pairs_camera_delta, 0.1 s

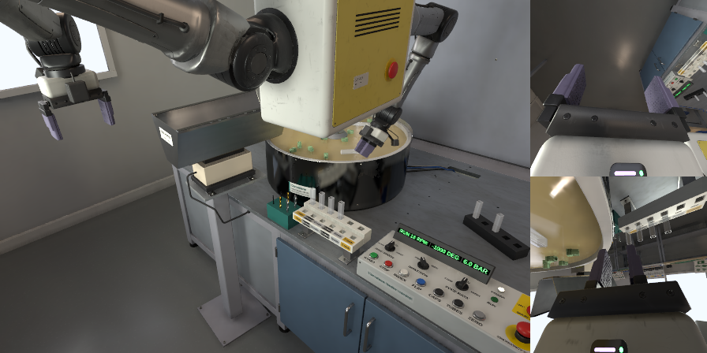R 377 -97 1322, -51 83 24, 32 44 -84, 27. L -376 -107 704, 6 87 48, 72 -37 59, 94. Base. Camera 858, -6 -87 -48

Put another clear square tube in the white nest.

R: position x=+28 y=-37 z=+47 rotation rx=+1.1 ry=+9.0 rz=+1.2 | L: position x=+0 y=+0 z=+0 | base forward=+0 left=+0 turn_left=+0.0
